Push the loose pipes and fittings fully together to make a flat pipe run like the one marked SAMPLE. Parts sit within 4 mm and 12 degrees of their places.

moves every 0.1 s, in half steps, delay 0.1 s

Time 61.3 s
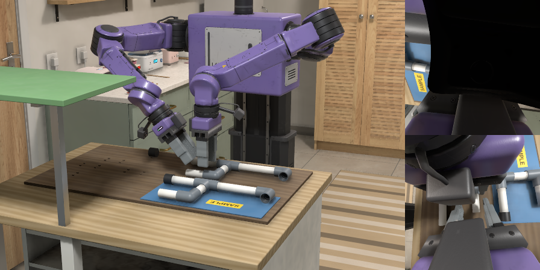C516 R490630673560579486479499402048e424563754 L502633671499600500540501592046e579544677

R468482572501394511500e523516477 L548484602
R466496574499388512500 L542498590
R464502573497388512500 L531500564
R462504573495386511500
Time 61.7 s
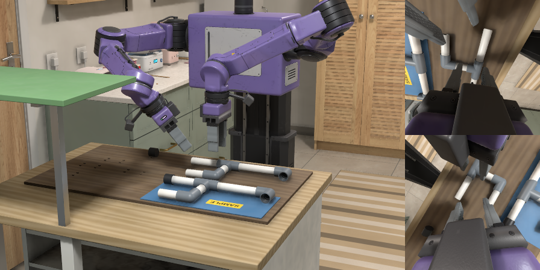C516 R484628686551583523542499409048e428565750 L509631687499600499540501592046e585539678

R461504570494386509500e524498481 L507502514
R458504565492386508500e516498488
R458504563492388508500e505498497
R457504561490388506500
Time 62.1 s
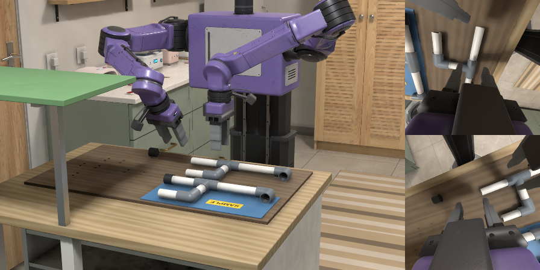C516 R477628698522587544590499456048e431564748 L510631689500600500540500592046e585539679

R457504559489388503500
R458502557489386501500
R459502555488386499500e466512528
R461502552490388497500e459520537
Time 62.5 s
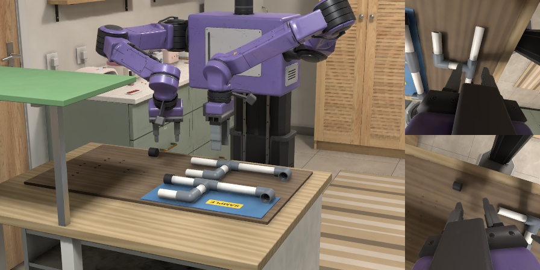C516 R470629708490590542597500523048e427564751 L510631689500600500540500592046e585539679

R464504550491390496500e454532548
R464504549491392494500e453536554
R470502544494402492500e454538558 L500498500
R476502537496416493500e460540556
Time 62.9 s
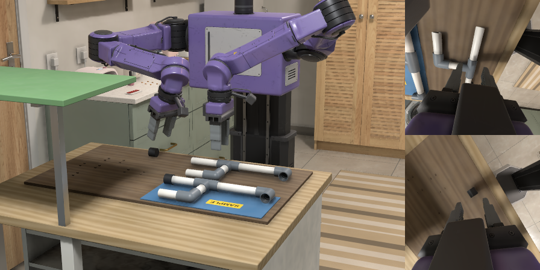C516 R464630716472593523563500578048e418570761 L510631689500600500540500592046e585539679

R483502525497440495500
hold
R497500503
hold
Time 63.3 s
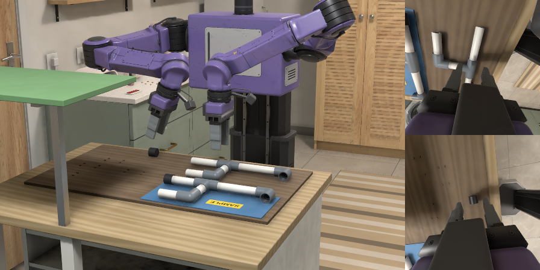C516 R461630719469594513540500592048e415574766 L510631689500600500540500592046e585539679

hold
R497522503 L500522500
R494542507500502500500 L500542500
R492562508 L502560501e485534488
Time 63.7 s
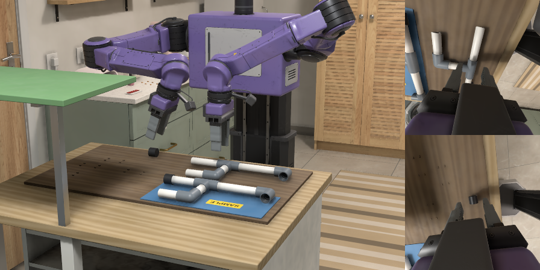C516 R461633720469594514540500592048e415576767 L510634688500600500540500592046e584540678

R491564504500504500500 L500562500500502500500
R493558502e505546512 L500558500
R498546501e506538508 L500548500
R499528502 L500528500
